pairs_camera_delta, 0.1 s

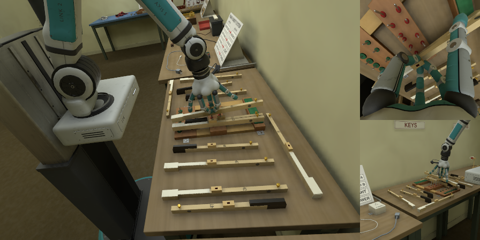R 126 -46 738, 34 73 59, -3 64 -77, 7, tips 0 -12 146, 96 -31 143, 6 10 146, -6 10 145, -89 -29 145. Base. Camera 537, -17 -77 -61

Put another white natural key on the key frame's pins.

position x=+0 y=+4 z=+3 rotation rx=+0.0 ry=+0.7 rz=-1.0 grip=+9 thumb thumb_x=+1 thumb_y=+29 thumb_z=-23 index index_x=+4 index_y=-1 index_z=-3 middle middle_x=-13 middle_y=-26 middle_z=-21 ring ring_x=+12 ring_y=-23 ring_z=-19 little little_x=-1 little_y=+0 little_z=+0 | base forward=+0 left=+0 turn_left=+0.0
